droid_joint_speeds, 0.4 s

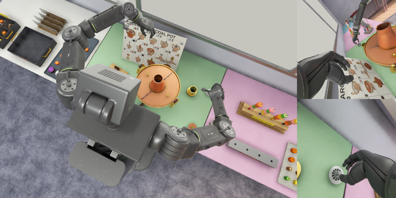R joints 37 46 -69 62 31 -28 55, 556 -373 58, 0 1 -100, 98 -18 0, 21, tips 12 22 104, 20 56 105, 5 56 105, -9 34 55, -18 33 50. L joints 69 39 -70 75 105 -63 -53, 588 135 333, 2 -9 -100, -21 97 -9, 21, tips 13 -23 105, 20 -56 106, 5 -56 105, -9 -34 55, -18 -33 50. Torso joints 903. Base. Camera 24 -140 1228, 24 12 -96, 43 -90 0

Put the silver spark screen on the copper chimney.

[-0.02, -0.21, -0.03, -0.39, 0.01, 0.22, -0.09, 0.74, 0.000, 0.000, 0.000, 0.000, 0.000, 0.000, 0.000, 0.000, 0.000, 0.000, 0.000, 0.000, 0.000, 0.000, 0.000, 0.00, 0.00, 0.00, 0.00, 0.00, 0.00, 0.00, 0.74, 0.000, 0.000, 0.000, 0.000, 0.000, 0.000, 0.000, 0.000, 0.000, 0.000, 0.000, 0.000, 0.000, 0.000, 0.000, 0.000, 0.000, 0.000, 0.000]
